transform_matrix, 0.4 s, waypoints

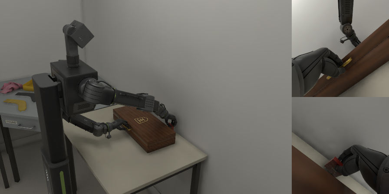R 672 -74 61, 13 0 -99, 99 -3 13, 9, tips 13 30 103, 17 53 105, 3 52 104, -11 50 102, -23 50 92. L 389 42 68, 76 -3 -65, -65 2 -76, 0, tips 12 -34 103, 17 -46 105, 3 -47 105, -11 -47 102, -24 -45 92. Base. Camera -394 -1358 1048, 50 75 -42, 84 -55 2
right matrix: 0.031 0.991 0.127 0.672 1.000 -0.031 -0.005 -0.074 -0.001 0.127 -0.992 0.061; gripper: 0.009; thumb: 0.013 0.030 0.103; index: 0.017 0.053 0.105; middle: 0.003 0.052 0.104; ring: -0.011 0.050 0.102; little: -0.023 0.050 0.092
left matrix: -0.035 -0.646 0.763 0.389 -0.999 0.023 -0.027 0.042 0.000 -0.763 -0.646 0.068; gripper: 0.000; thumb: 0.012 -0.034 0.103; index: 0.017 -0.046 0.105; middle: 0.003 -0.047 0.105; ring: -0.011 -0.047 0.102; little: -0.024 -0.045 0.092
base: 0.000 0.000 0.000

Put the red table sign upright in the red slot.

right matrix: 0.031 0.992 0.126 0.671 1.000 -0.031 -0.005 -0.074 -0.001 0.126 -0.992 0.090; gripper: 0.000; thumb: 0.014 0.044 0.098; index: 0.017 0.044 0.102; middle: 0.003 0.049 0.103; ring: -0.011 0.048 0.101
left matrix: -0.034 -0.646 0.763 0.388 -0.999 0.020 -0.028 0.042 0.003 -0.763 -0.646 0.069; thumb: 0.013 -0.043 0.099; index: 0.017 -0.045 0.104; middle: 0.003 -0.046 0.104; ring: -0.010 -0.044 0.100; little: -0.025 -0.044 0.091
